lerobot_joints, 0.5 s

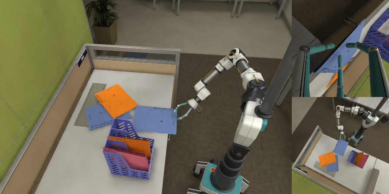R joints 84 67 -130 104 -137 -11 -155, 486 -179 15, 51 66 -55, 34 43 83, 39, tips 0 -26 199, 22 13 200, -23 13 199. Torso joints 361. Base. Camera 181 866 1452, 33 -59 -74, -90 -44 -4
{"j1.pos": 84.0, "j2.pos": 67.3, "j3.pos": -129.5, "j4.pos": 104.1, "j5.pos": -137.4, "j6.pos": -11.5, "j7.pos": -155.3, "grip.pos": 22, "thumb_x.pos": 0.0, "thumb_y.pos": -26.2, "thumb_z.pos": 199.1, "index_x.pos": 22.4, "index_y.pos": 13.0, "index_z.pos": 199.9, "middle_x.pos": -22.7, "middle_y.pos": 12.8, "middle_z.pos": 199.3, "t1.pos": 360.5, "forward.pos": 0.0, "left.pos": 0.0, "turn_left.pos": 0.0}

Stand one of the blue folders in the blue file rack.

{"j1.pos": 80.6, "j2.pos": 63.8, "j3.pos": -124.8, "j4.pos": 102.5, "j5.pos": -135.1, "j6.pos": -8.5, "j7.pos": -156.5, "grip.pos": 23, "thumb_x.pos": 0.0, "thumb_y.pos": -26.4, "thumb_z.pos": 199.2, "index_x.pos": 22.3, "index_y.pos": 13.0, "index_z.pos": 199.8, "middle_x.pos": -22.8, "middle_y.pos": 12.8, "middle_z.pos": 199.3, "t1.pos": 360.6, "forward.pos": -0.2, "left.pos": 0.0, "turn_left.pos": 0.0}
